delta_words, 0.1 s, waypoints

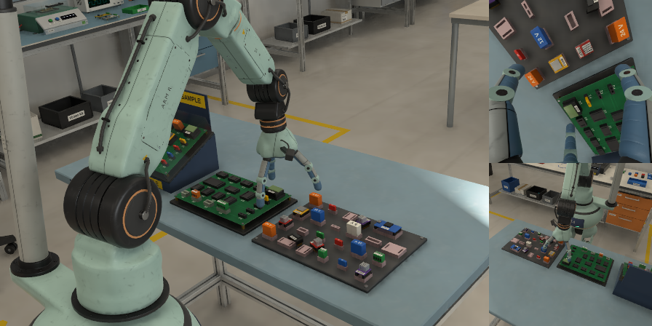R 29 673 1278, 7 100 -4, -97 8 22, 142, tips 0 -82 146, 71 41 147, -71 41 147. Base. Camera 740, -4 43 90, 100 9 0

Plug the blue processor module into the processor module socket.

R right 5 up 7 near 4 tipaway 0 close 19t500513501i490494500m510494500 B500500500
